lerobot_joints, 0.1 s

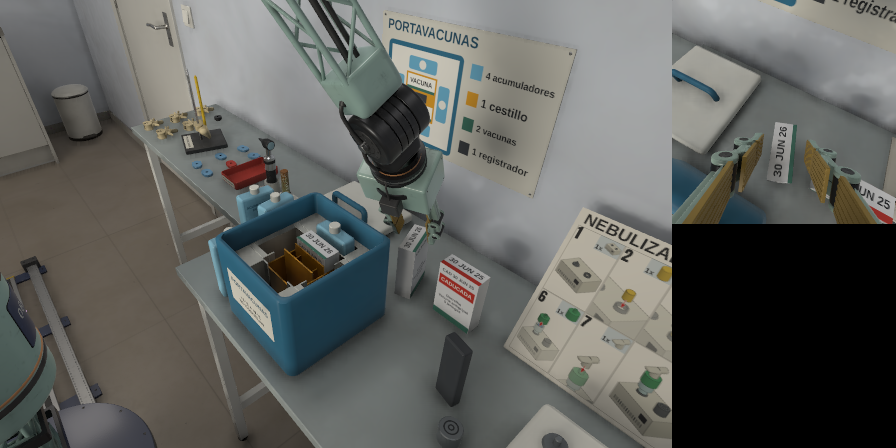R joints 37 46 101 60 29 -110, 825 -414 168, 47 18 -86, 36 -93 0, 63. Torso joints 165. Camera 251 -875 712, 50 63 -59, 77 -63 -2
{"j1.pos": 36.7, "j2.pos": 46.3, "j3.pos": 100.6, "j4.pos": 59.8, "j5.pos": 29.5, "j6.pos": -110.3, "grip.pos": 36, "t1.pos": 165.3}

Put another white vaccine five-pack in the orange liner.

{"j1.pos": 36.5, "j2.pos": 47.2, "j3.pos": 100.4, "j4.pos": 61.1, "j5.pos": 29.0, "j6.pos": -111.6, "grip.pos": 36, "t1.pos": 165.2}
